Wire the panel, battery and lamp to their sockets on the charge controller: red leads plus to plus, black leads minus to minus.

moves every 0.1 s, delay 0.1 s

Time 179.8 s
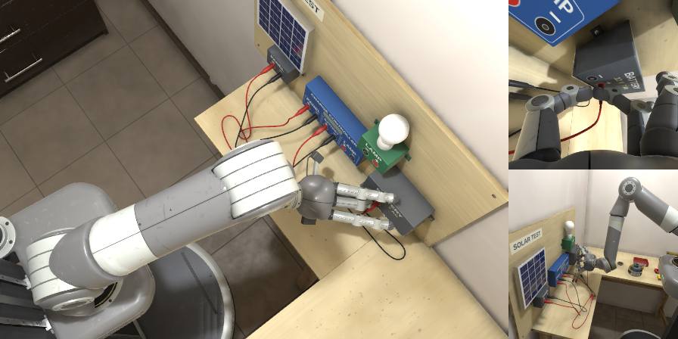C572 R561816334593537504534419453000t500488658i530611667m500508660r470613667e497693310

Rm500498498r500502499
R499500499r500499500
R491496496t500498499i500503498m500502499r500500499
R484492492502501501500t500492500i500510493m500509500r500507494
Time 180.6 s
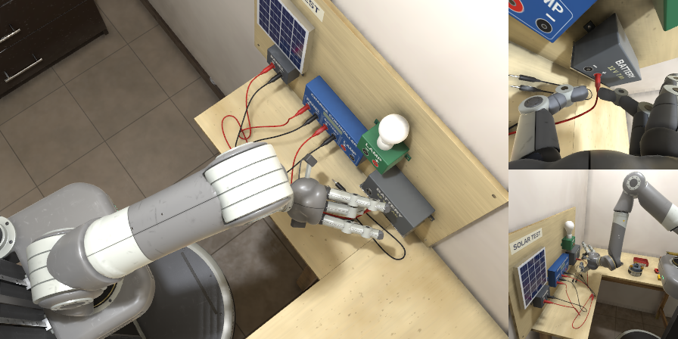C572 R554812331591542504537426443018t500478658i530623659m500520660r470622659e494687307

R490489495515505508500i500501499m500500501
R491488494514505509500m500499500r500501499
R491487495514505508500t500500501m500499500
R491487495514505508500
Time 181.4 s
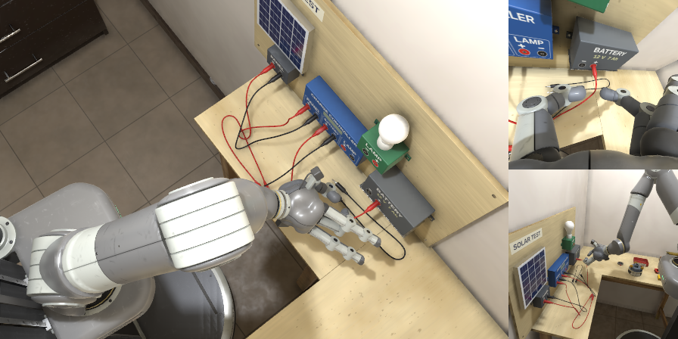C572 R546802327580559512537469413022t500476658i530625657m500521660r470625657e480668288

R499496499505502503500
hold
R500500500
hold
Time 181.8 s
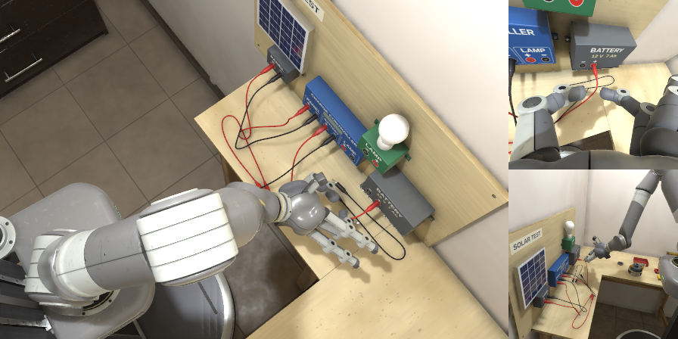C572 R545800326577562515535478409022t500476658i530625657m500521660r470625657e476665285

hold
hold
R509501488
R519504476500501500500
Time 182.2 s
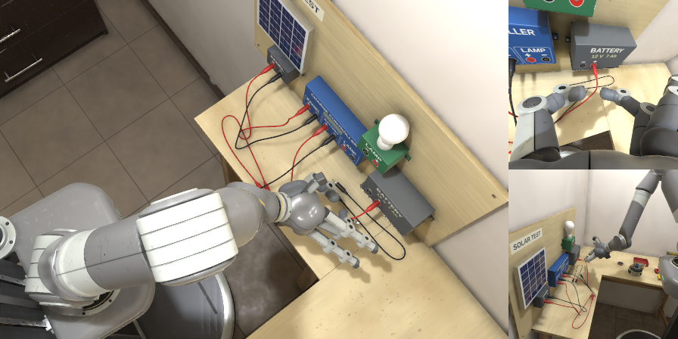C572 R544800326577562515535478409022t500476658i530625657m500521660r470625657e476664285

R528512469501501500500
R533520469501501500500
R536524470501501501500
R537525471501501501500
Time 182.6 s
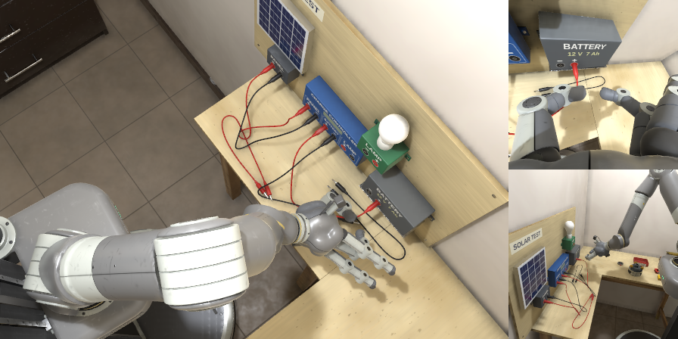C572 R556805314578561515534479408022t500476658i530625657m500521660r470625657e482670276

R539525473500504500500
R540526478499507500500
R538531488499508500500
R535536496499508499500
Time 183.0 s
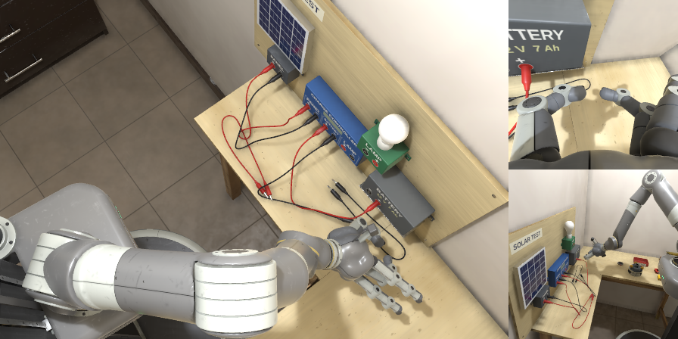C572 R573816302578562511529479407022t500476658i530625657m500521660r470625657e491682270

R530539500499507499500
R524539503500505500500
R516532504
R510522503
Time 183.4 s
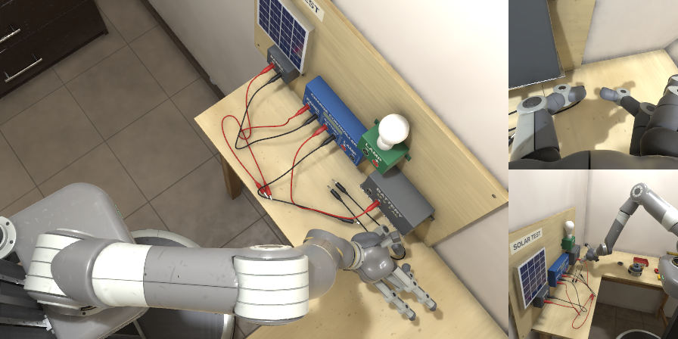C572 R585831301578562503521479405022t500476658i530625657m500521660r470625657e503699274

R505511502
hold
hold
hold
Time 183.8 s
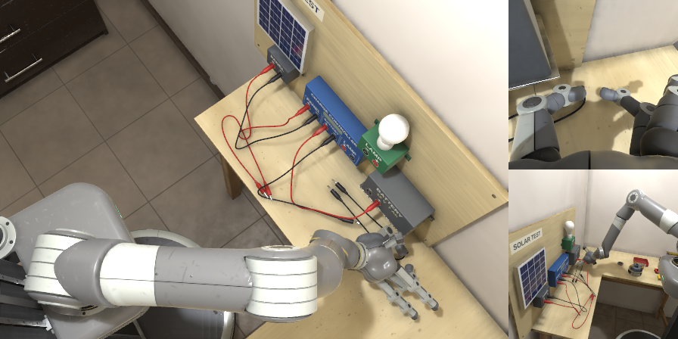C572 R589839302578562502520479404022t500476658i530625657m500521660r470625657e506705275

R500506501
R499511501500501499500
R499513500
R501511499
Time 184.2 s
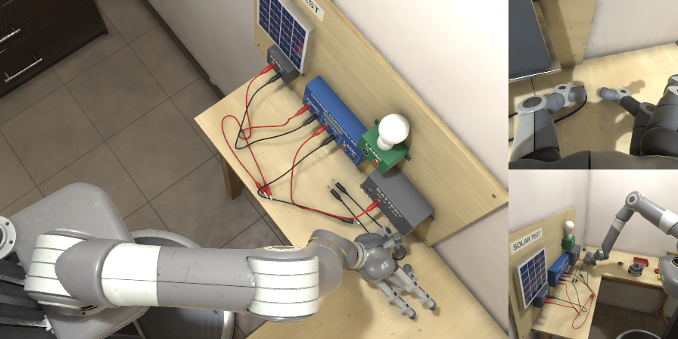C572 R589842302579561502519479404022t500476658i530625657m500521660r470625657e507708275

R504507494
R506502489
R510502481
R514502476
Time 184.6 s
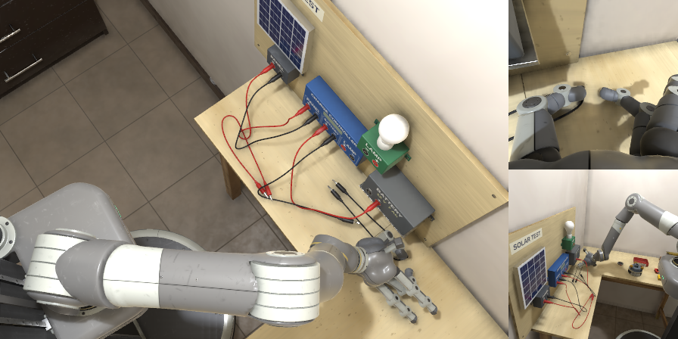C572 R591844299579561502519479404022t500476658i530625657m500521660r470625657e507711274

R515502471t500501500
R515502467
R513502464
R510502463
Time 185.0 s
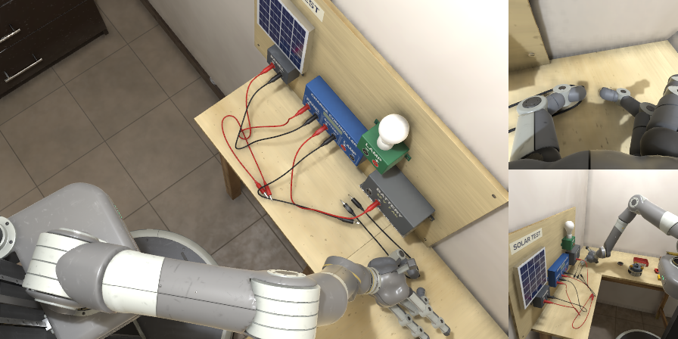C572 R597844286579561502519479404022t500476658i530625657m500521660r470625657e507712266

R507502462
R504502461
R499502461
R495502461
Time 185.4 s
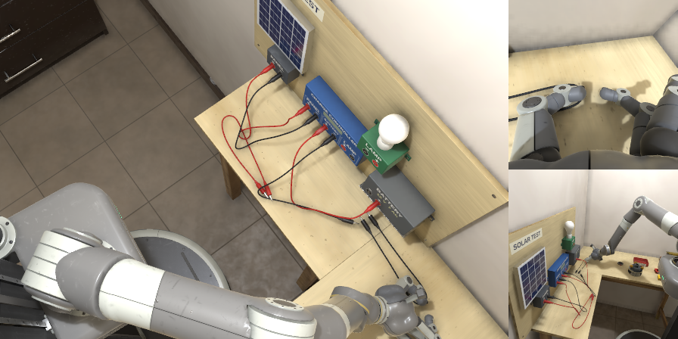C572 R600844270579561502519479404022t500476658i530625657m500521660r470625657e504713256

R491502462
R487502464
R483502466
R481502468t500501499
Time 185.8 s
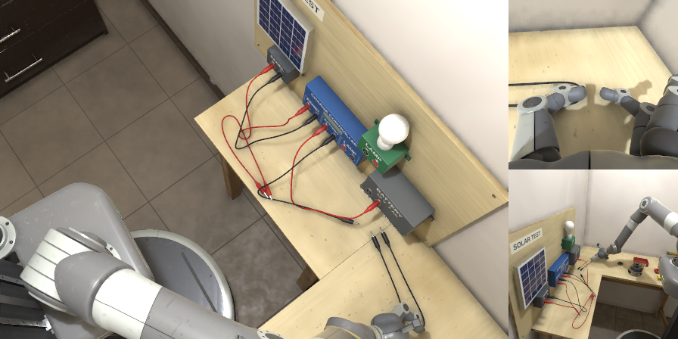C572 R595844255579561502518479404021t500476658i530625657m500521660r470625657e499713244

R481502472
R482502478
R486501484
R490501488
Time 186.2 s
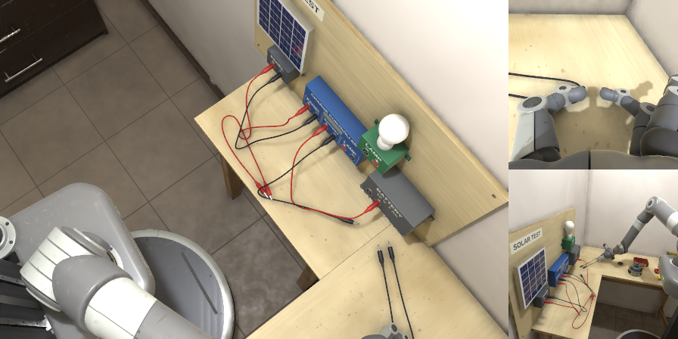C572 R587844244579561502518479404021t500477657i530625657m500521660r470625657e493712234

R494501494
Rt500500501
hold
hold
R500486500t500499501
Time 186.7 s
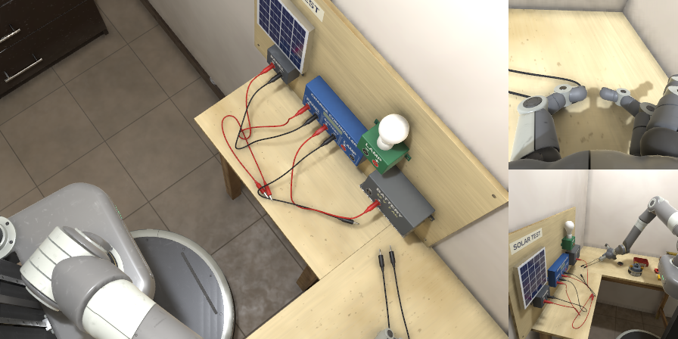C572 R585844242579561502518479404020t500477658i530625657m500521660r470625657e491712232

R499469501
R497455505500501500500t500499500
R495450510500502500500
R492452519500502501500
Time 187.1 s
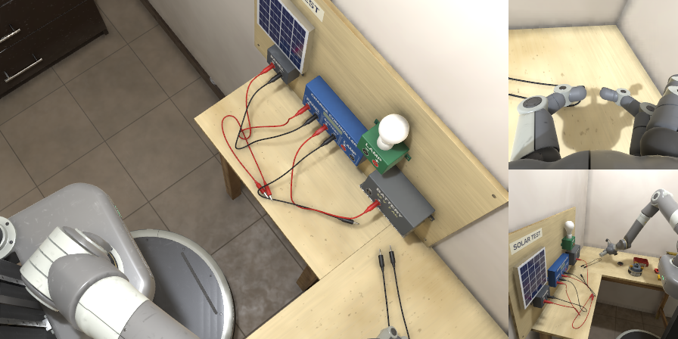C572 R584830243579561501517479404021t500477658i530625657m500521660r470625657e488701234

R487458529500503501500
R483468539501504501500
R480479546501505501500
R479489550500505501500
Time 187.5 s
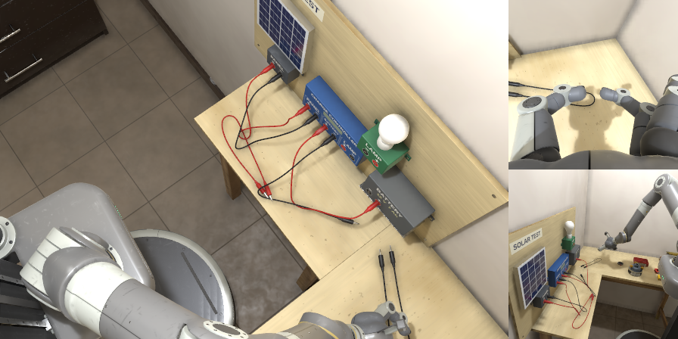C572 R578813257578562497512480403021t500476658i530625657m500521660r470625657e483682246

R479494551500505501500
R480497552501505501500
R480499553501506500500
R481500553501506500500
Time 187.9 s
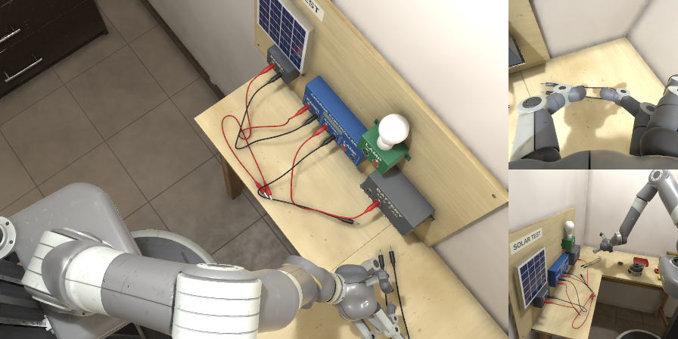C572 R570810279577563492505482402021t500476658i530625657m500521660r470625657e485675264

R481500553501505501500
R482499553500505501500
R481499553500506500500
R481499553500506500500
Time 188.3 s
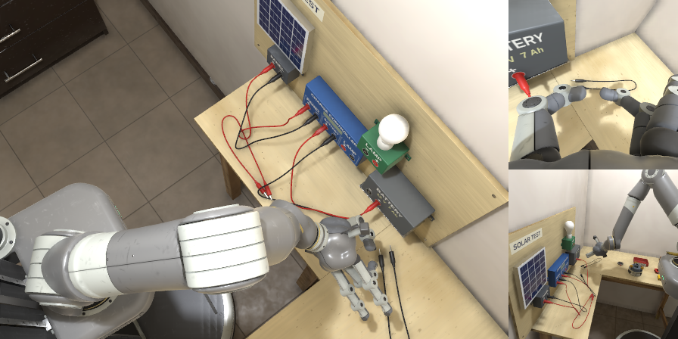C572 R561810303576563486497482402022t500476658i530625657m500521660r470625657e486674283

R481499552500506500500
R481500551500507499500e500507539
R481504551500507499500e502512539
R480516548500508499500e506521543
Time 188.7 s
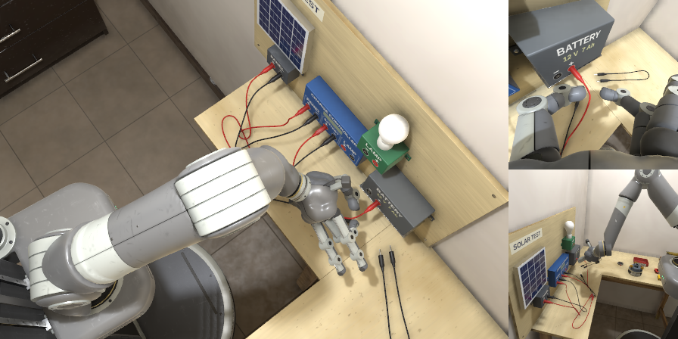C572 R553810326575563479487483402022t500476658i530625657m500521660r470625657e486675301

R481527542500508499500
R489539528500505500500
R500544514
R509544504e519541513
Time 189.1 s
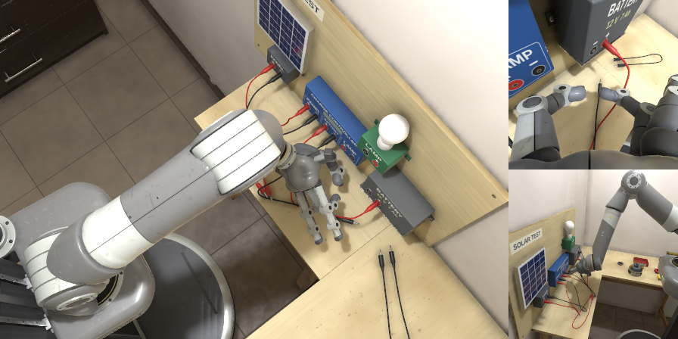C572 R547824341573562472478483404022t500476658i530625657m500521660r470625657e490688319

R513540500e518537505
R512529492e514526498
R510518484
R507507478
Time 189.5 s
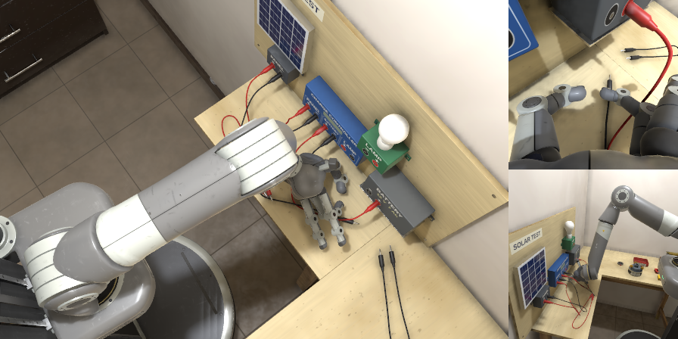C572 R552839340573562472478483404022t500476658i530625657m500521660r470625657e498703323

R504501477
R501497481
R499497487
R498498493
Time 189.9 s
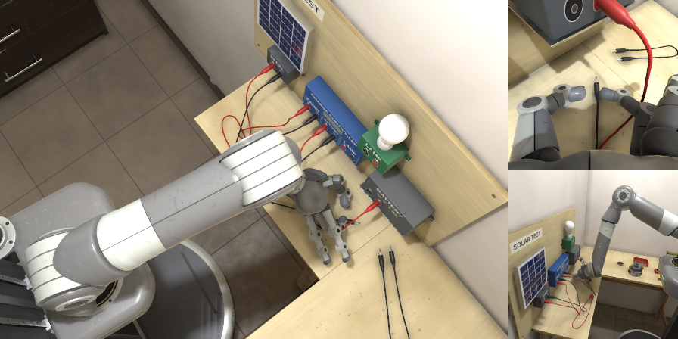C572 R553839331573562472478483404021t500476658i530625657m500521660r470625657e499703318

R500499497
hold
R500500499
Rm500501499
hold
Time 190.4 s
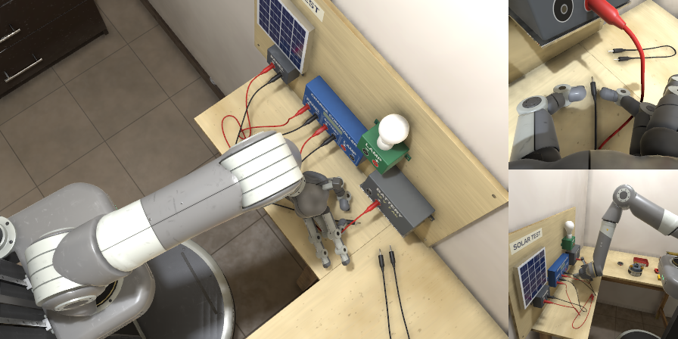C572 R553839329573562472478483404021t500476658i530625657m500521660r470625657e499702317

hold
R501501498501499499500
R501503496501498499500
R501504495501497500500
R501504496501497500500m500500501
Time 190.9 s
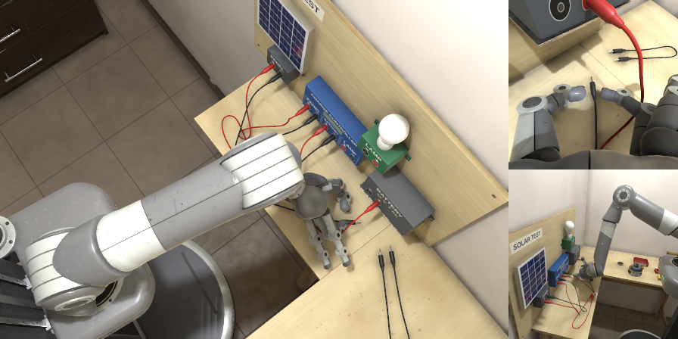C572 R553839329574562474479484403022t500476658i530625657m500521659r470625657e500702316

R501504496500497499500
R501504497
R501505498
R502505499
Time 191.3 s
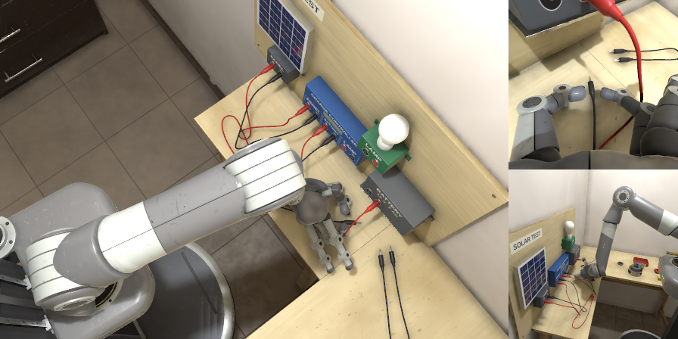C572 R554841327575562477483484403022t500476658i530625657m500521660r470625657e501704315

R502505499e504506495
R502505499501500500500e504506495
R501506498
R501505498
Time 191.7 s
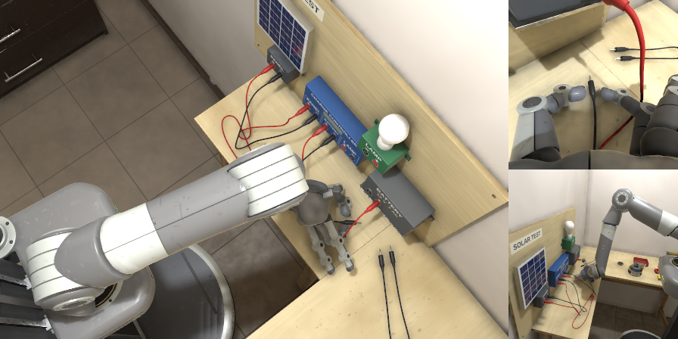C572 R555843327575562477483484403021t500476658i530625657m500521660r470625657e502706314

R500505499
R500503499
Rm500501500
R500500500500500500500
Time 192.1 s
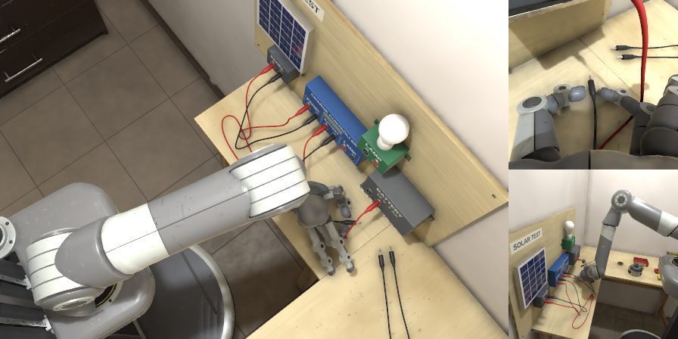C572 R555845326575562477483484403021t500476658i530625657m500521660r470625657e503707314

hold
hold
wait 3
R501502498501497500500t500505500m500495500
R503504497501494500500
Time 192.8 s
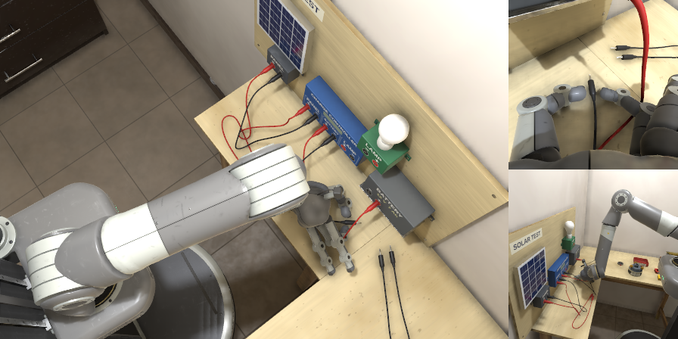C572 R555845326575562477483484403021t500476658i530625657m500521660r470625657e503707314

R503504496500493499500m500495500
R502503496500493499500t500504500m500495500
R501503496499493500500m500495500
R501503496499493500500t500504500m500495500
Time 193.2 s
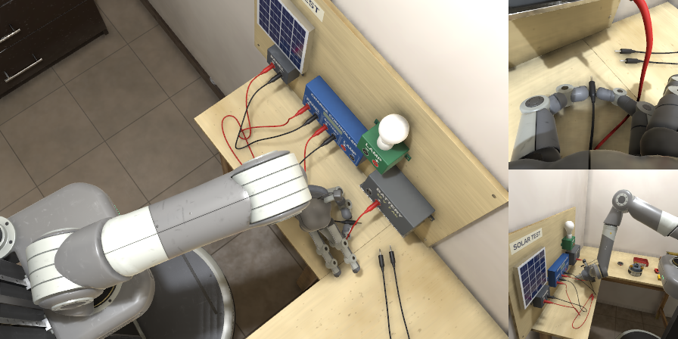C572 R556845326577562485492486401011t500480658i530625657m500515660r470625657e504707311

R500503497499495500500t500503498i500499501m500495497r500499501
Rt500511494i500496503m500483489r500494505
Rt500518489i500493506m500472480r500493506
R500502498t500520487i500493506m500470478r500492506
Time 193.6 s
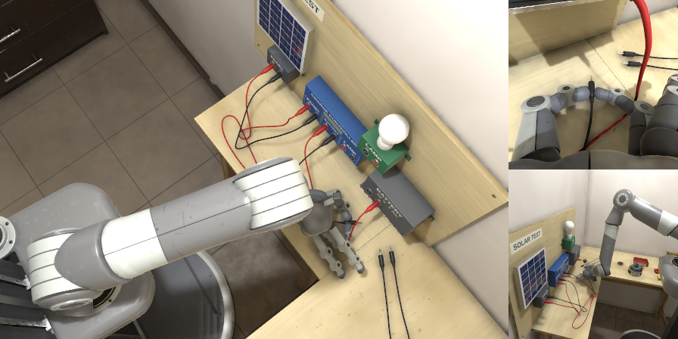C572 R557845326578562490499485401005t500482657i530623658m500511659r470623658e504707309

R500499499i500492506r500492506
R500495500t500521487i500492506m500470477r500492506
R500491503i500492506m500469477r500492506
R499490505i500492505r500492505
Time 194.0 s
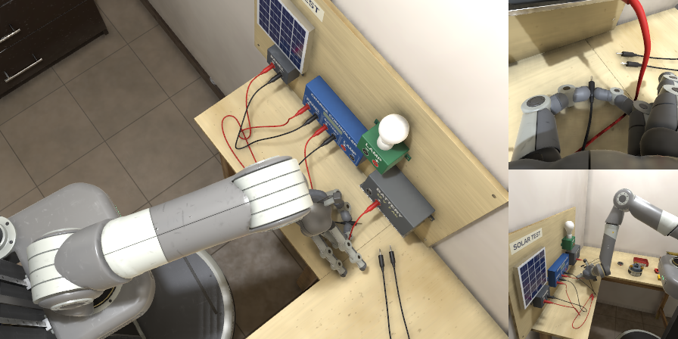C572 R556844325578562489499484401004t500483658i530614666m500511659r470616664e503706309

R498490506t500519488i500492505m500472480r500492505
R498492505t500516491i500492505m500476485r500492505
R500495503t500512493i500492505m500481489r500492505
Rt500511494i500495503m500483490r500492504
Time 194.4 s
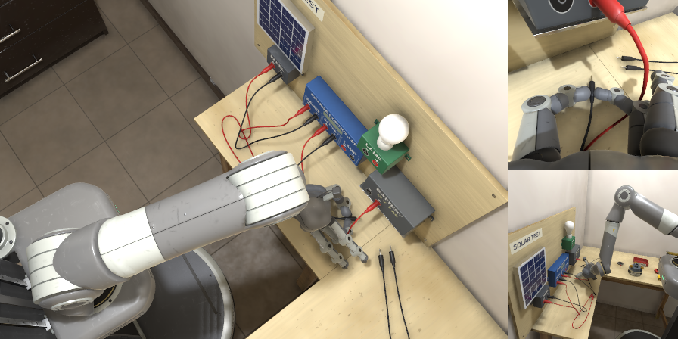C572 R556840328578562490499484401004t500483658i530604672m500511660r470606671e502702310

Ri500499500r500491504
R500500500
R499499502
R494494510499499500500i500499500r500498501
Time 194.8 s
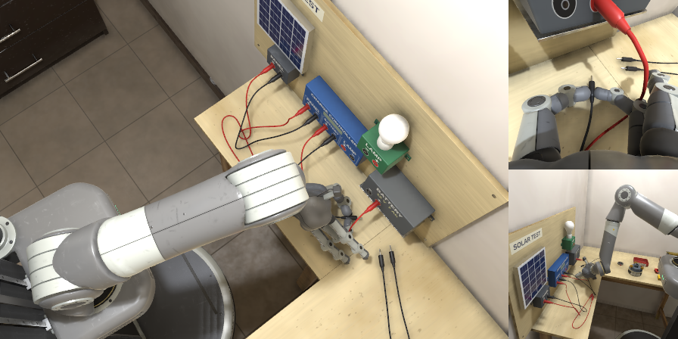C572 R556840328578562490499484401004t500483658i530600675m500511660r470596675e502702310

R489486518497498499500
R485476519493495498500i500497501
R484469515490492497500i500497501e483477513
R489471507488491496500t500512493i500496501m500482489r500501500e485481510
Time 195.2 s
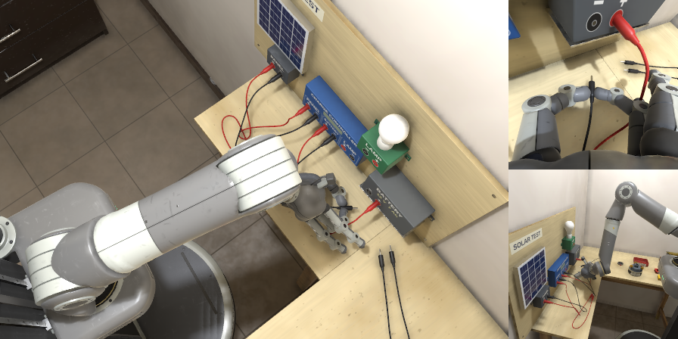C572 R552834334579560490503479402004t500483658i530598675m500511660r470594676e497697315

R494480501486490496500t500514492m500478487e489488510
R496487499485489496500t500516490m500476484e492495510
R496490497486489495500t500518489m500473481
R496491497486489494500t500520487m500470478
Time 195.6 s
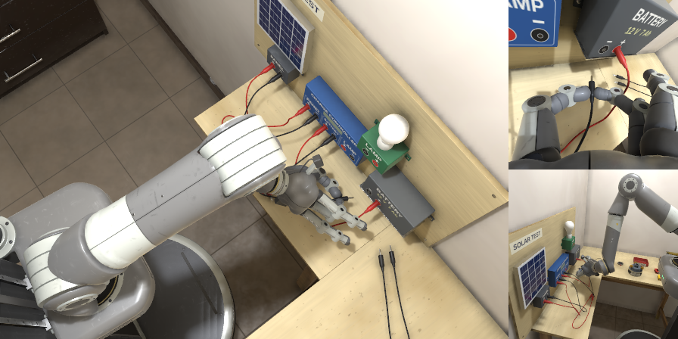C572 R548824336584554491516459410004t500483658i530594676m500511660r470595676e492691319

R496493497486489494500t500522485m500468475
R495495499487489495500
R495494498487489495500
R496492498487488494500
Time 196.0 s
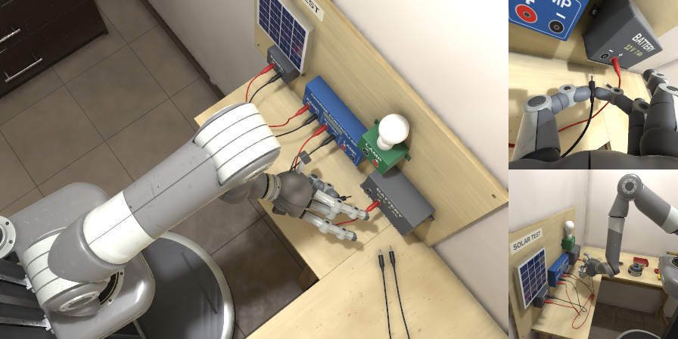C572 R546820335589546496527440425004t500484658i530594676m500511660r470595676e490691324

R498491497487489494500
R507489493488490494500
R516487489490491495500
R519492492493494497500
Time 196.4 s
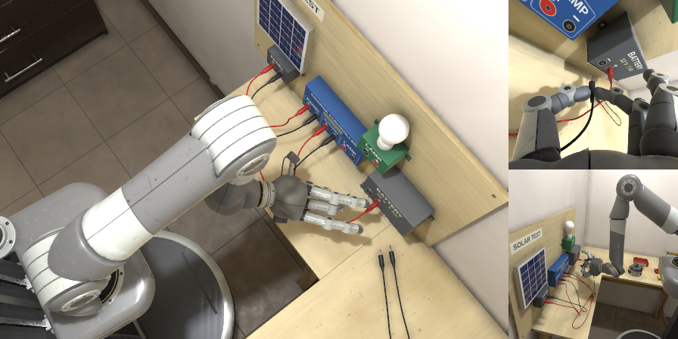C572 R546816334593538503533424444004t500484658i530594676m500511660r470595676e489692326

R517498498
R511500501499499499500t500520487i500500501m500469477r500499500
R505500500t500517489i500496502m500473481r500496502
R501500500500500500500t500514492i500492503m500478486r500493503
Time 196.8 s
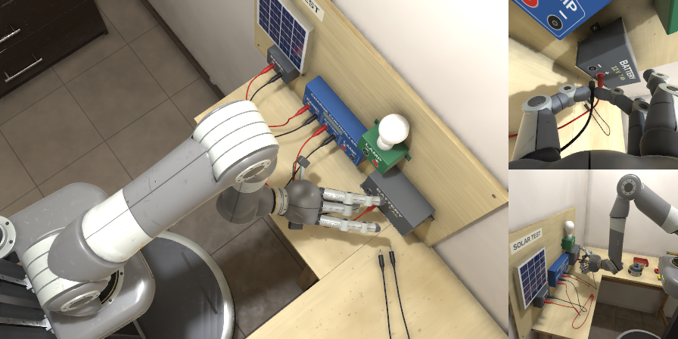C572 R553814332593535506533420451004t500484658i530595676m500511660r470595676e490691324

Rt500511494i500495502m500483490r500495502
Ri500501500r500499500
Ri500504499r500503499
hold
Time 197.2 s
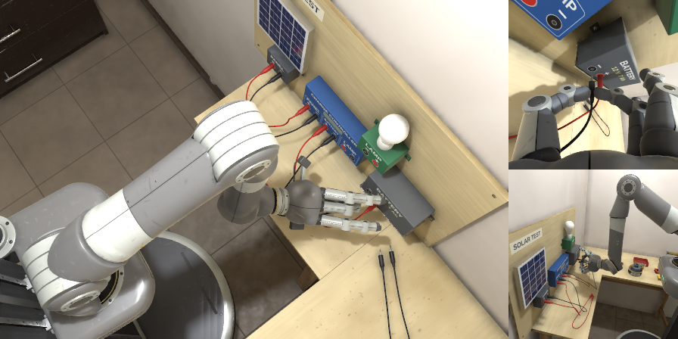C572 R554814332593535506533419451004t500483658i530590678m500511660r470590678e490691324

R501500501501498498500i500502499r500503498
R502501503502497496500
R504501503
R505500503
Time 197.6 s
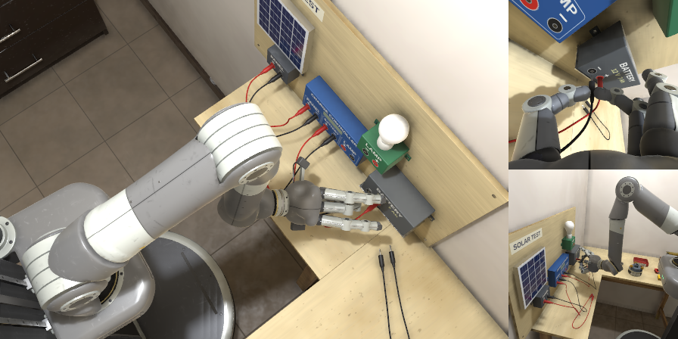C572 R554814333594532509532419451004t500483658i530593677m500511660r470593677e491693324

R504499503
R503500503
R502500502i500501499r500501500
R502500502
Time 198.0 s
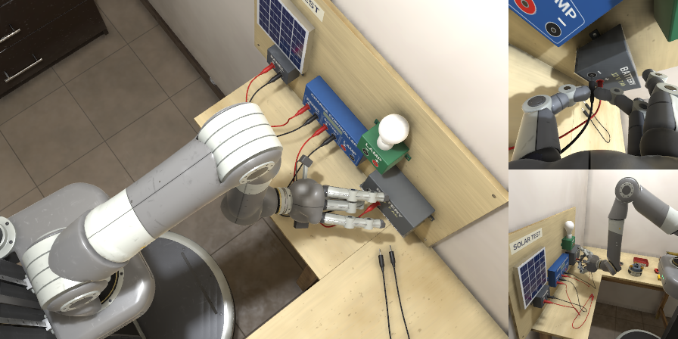C572 R556814334594532509532419450004t500483658i530593677m500511660r470593676e492693324

hold
R500500500
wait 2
R501500501
R503500502
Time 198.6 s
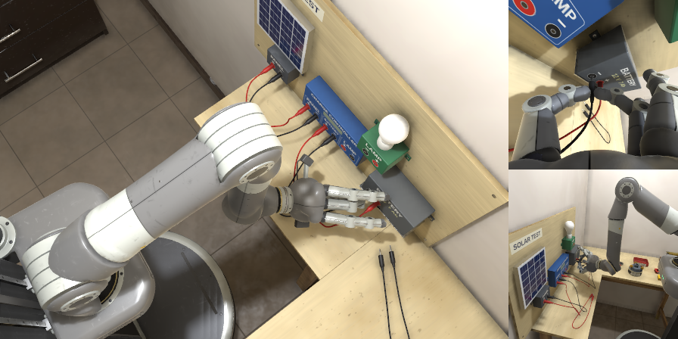C572 R557814334594532509532419450004t500483658i530594676m500511660r470594676e491693324

R504500503
R504500503t500512493m500481489e502501497
R504500504t500514492m500478486
R505500504t500516490m500475483
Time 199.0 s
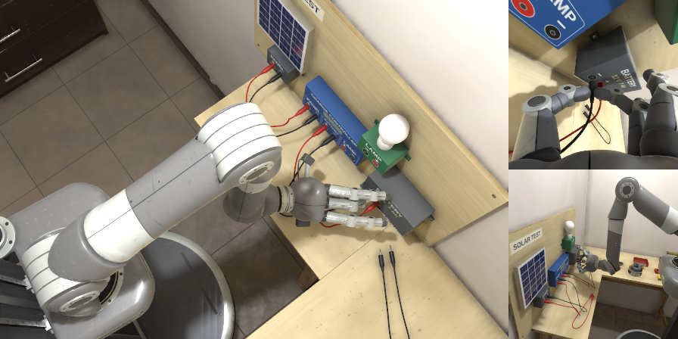C572 R557814335594532509532419450004t500483658i530594676m500511660r470594676e492693324

R505500504t500518489m500472481
R505500504t500520488m500470478
Rt500521486m500467475
hold
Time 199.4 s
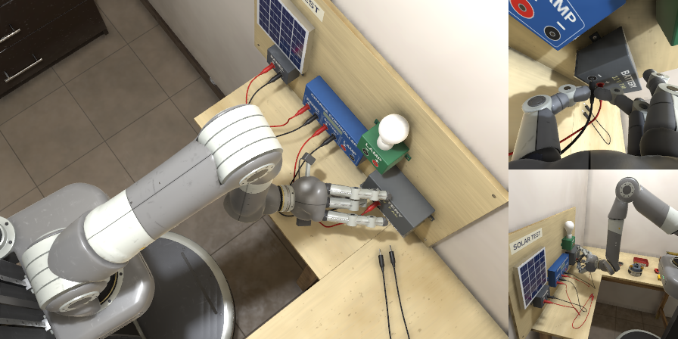C572 R558814335594532509532419450004t500484658i530594676m500511660r470594676e492694324

hold
R504500503
hold
hold
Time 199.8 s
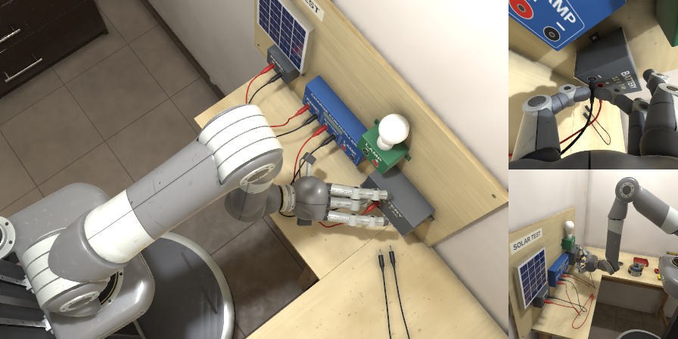C572 R558814335594532509532419450004t500484658i530594676m500511660r470594676e492694324

hold
hold
hold
hold
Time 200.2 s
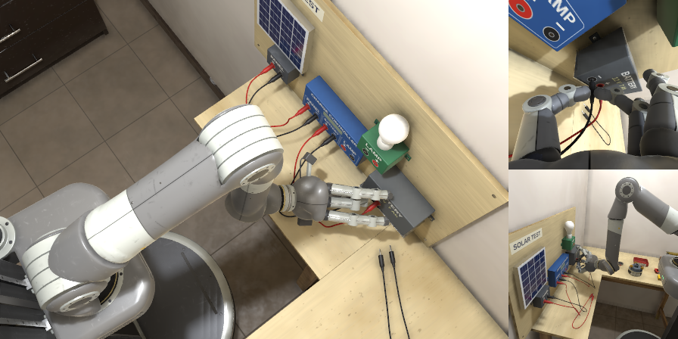C572 R558814335594532509532419450004t500484658i530594676m500511660r470594676e492694324

hold
hold
hold
R500500501t500512493m500480488
R498500499t500501499m500497499
